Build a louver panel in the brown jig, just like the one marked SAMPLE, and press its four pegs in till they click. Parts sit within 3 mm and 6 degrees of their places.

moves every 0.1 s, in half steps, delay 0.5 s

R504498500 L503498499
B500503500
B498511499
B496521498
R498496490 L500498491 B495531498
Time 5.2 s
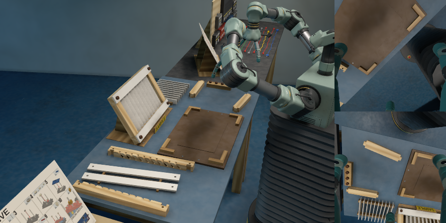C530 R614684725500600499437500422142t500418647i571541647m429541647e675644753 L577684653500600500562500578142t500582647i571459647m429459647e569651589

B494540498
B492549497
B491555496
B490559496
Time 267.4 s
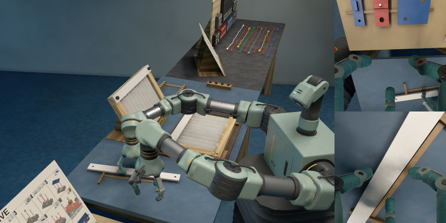C530 R464759570500600500481500402065t500460647i535520646m465520647e525692606 L487715489500600500401500488068t500542647i537479646m464479646e543668448

Rt500505500i496498500m505498500
Rt500505500i496498500m505497500
Rt500501500i496498500m504497500
Ri496497500m500499500
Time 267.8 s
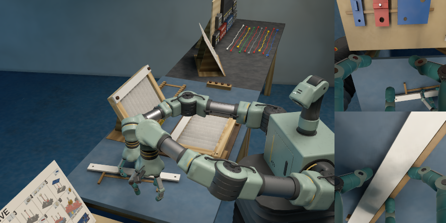C530 R464762570500600500481500402065t500460647i535520646m465520647e525694606 L487715489500600500401500488068t500542647i537479646m464479646e543668448

Ri496497500
Ri496497500
Ri496497500
Rt500501500i496497500
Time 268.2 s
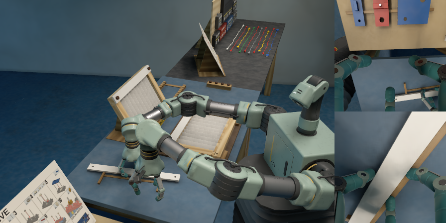C530 R464762570500600500481500402056t500464647i532519646m469518647e525694606 L487715489500600500401500488068t500542647i537479646m464479646e543668448

Ri495496500
hold
Rt500504499i497497498m504498499
Rt500508498i494495497m508495498
R503494499
R503474499t500508498
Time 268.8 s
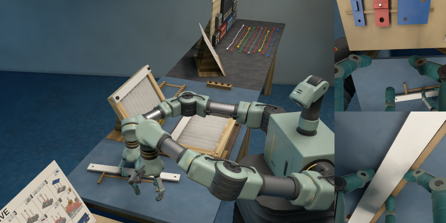C530 R464762570500600500481500402053t500463647i526517647m470518647e525694606 L487715489500600500401500488068t500542647i537479646m464479646e543668448

R503450497i496494498m503497499
R503428497m501496499
R507418499500498500500i497494498
R516420507500494500500
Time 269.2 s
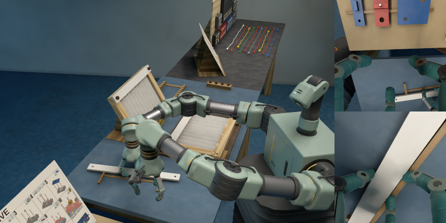C530 R464762570500600500481500402048t500464647i524516646m473516646e525694606 L487715489500600500401500488068t500542647i537479646m464479646e543668448

R531430518501490498500i495495498m504497498
R560452538501480498500
R586472553500470500500
R610488568500464500500
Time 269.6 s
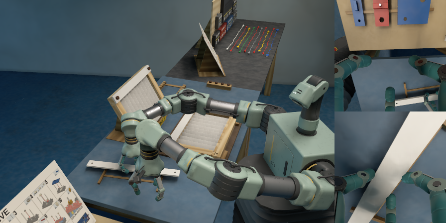C530 R464755570500600500481500402046t500464647i523516646m475516646e525691606 L486715489500600500401500488068t500542647i537479646m464479646e543668448

R620496575500460500500i497494498m501497499
R624498579501458498500
R626500580499456497500
R628500581499454497500
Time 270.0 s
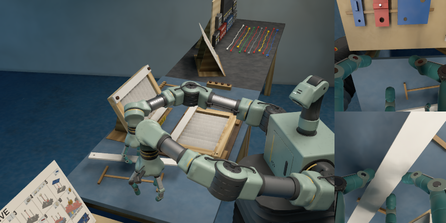C530 R471745575500600500490500401045t500464647i522516646m476516645e530683615 L486715489500600500401500488068t500542647i537479646m464479646e543668448

R628498581501456498500
R626498580501456498500
R627498578501456498500i498494499m501496500
R627498578501456498500
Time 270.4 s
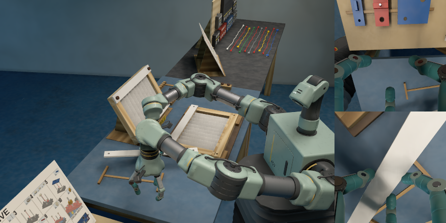C530 R487745585500600501509501400045t500464647i521516645m476516645e539683629 L487715489500600500401500488068t500542647i537479646m464479646e543668448

R627500578501456498500
R627500578501456498500
R624500579501456498500
R624498579501456498500
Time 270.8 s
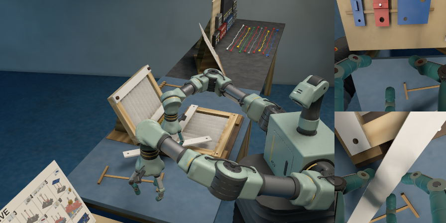C530 R509745600500600500536500407045t500464647i521516645m476516645e559685649 L487715489500600500401500488068t500542647i537479646m464479646e543668448

R624498579499456497500
R625498578500456500500e649572529
R625500578500456500500e650572517
R625500578501456498500
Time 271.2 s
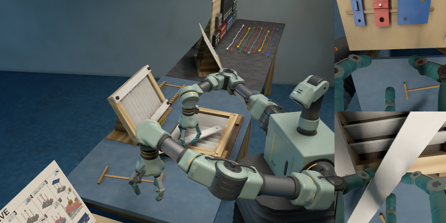C530 R529746612500600501557501418045t500464647i522515646m476516646e580691660 L487715489500600500401500488068t500542647i537479646m464479646e543668448

R624500579501456498500
R621498578501456498500
R615496575501458498500
R599496564503464499500e630496473
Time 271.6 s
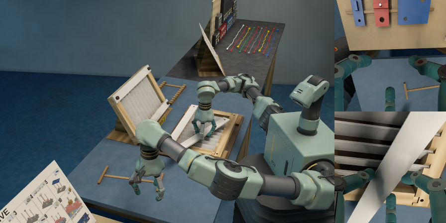C530 R549746625500600500575500434045t500464647i522515646m476516646e604702665 L487715489500600500401500488068t500542647i537479646m464479646e543668448

R578496550503472499500
R550496531i498493498m500496499
hold
hold
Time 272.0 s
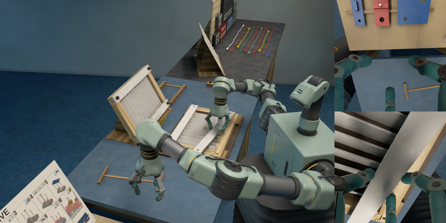C530 R566746635500600500587500451045t500464647i522515646m476516646e624707664 L487715489500600500401500488068t500542647i537479646m464479646e543669448

hold
hold
hold
R505506498499500502500
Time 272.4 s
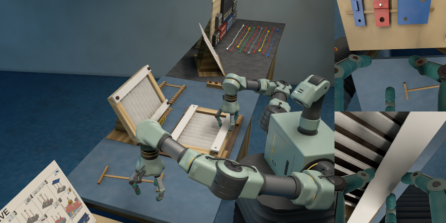C530 R578746643500600500593500464045t500464647i522515646m476516645e642707660 L487715489500600500401500488068t500542647i537479646m464479646e543668448

R505514498498500504500
R505522498
R503524497499500506500
R505524498
R505522498499500506500
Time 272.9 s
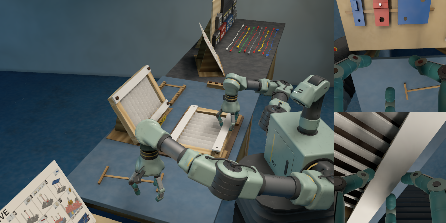C530 R578746643501600501593500464045t500464647i522515645m475515645e643706659 L487715489500600500401500488068t500542647i537479646m464479646e543668448

R505518498
R503514499i499493499m499496500
R503512499
R503508499
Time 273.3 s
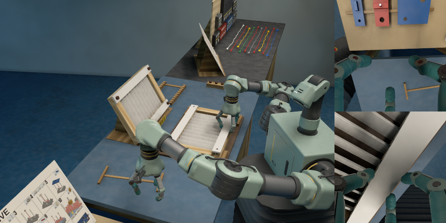C530 R579750643499600500593501464045t500464647i522515645m475515645e646709658 L487715489500600500401500488068t500542647i537479646m464479646e543668448

R503504499
hold
hold
hold
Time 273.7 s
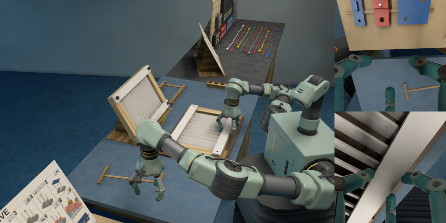C530 R579753643497600500593503464045t500464647i522515646m475515645e648711657 L487715489500600500401500488068t500542647i537479646m464479646e543668448

Rt500504499i499497499m500498500
Rt500501500i500501500m500501500
Rt500499500i501501500m499501500
Rt500497500i503501500m497501500
Rt500496500i504501500m496502500
